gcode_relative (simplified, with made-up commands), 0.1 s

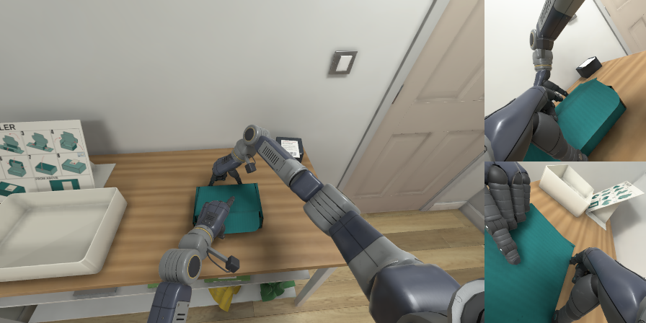R 601 8 66, -2 0 -100, 4 100 0, 70, tips 9 -11 122, 12 105 123, 6 43 74, -10 40 66, -22 40 59. L 458 6 82, 47 -22 -86, -78 36 -52, 75, tips 19 15 122, 16 -106 123, 6 -43 72, -10 -40 66, -21 -39 60. Base. Camera 115 -9 653, 72 -7 -69, -10 -99 0

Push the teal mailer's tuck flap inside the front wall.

T1 G91 G1 X0.0 Y0.0 Z0.0 A0.0 B0.0 C0.0 S74.6
T1 M100 (thumb) 1.3 -0.2 -0.2
T2 G91 G1 X1.9 Y-1.2 Z5.4 A0.3 B1.0 C-1.5 S57.7
T2 M100 (thumb) -1.0 0.1 -0.4
